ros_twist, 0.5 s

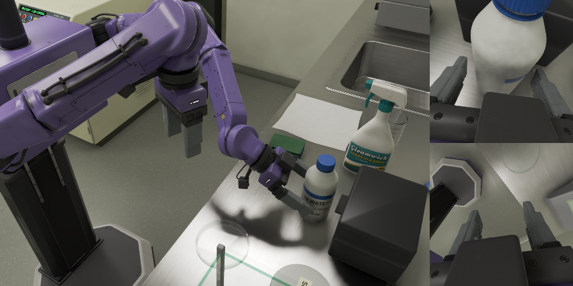R 543 -41 284, 0 0 -100, 89 -45 0, 61. L 753 156 67, 85 15 -51, 17 -99 0, 94. Camera 851 -455 708, -38 66 -65, 86 50 0

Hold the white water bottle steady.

right_twist: {linear: {x: 0.001, y: 0.000, z: 0.002}, angular: {x: 0.00, y: 0.00, z: -0.45}}
right_gripper: {position: 0.061}
left_twist: {linear: {x: 0.013, y: 0.003, z: -0.001}, angular: {x: 0.00, y: 0.00, z: 0.00}}
left_gripper: {position: 0.094}
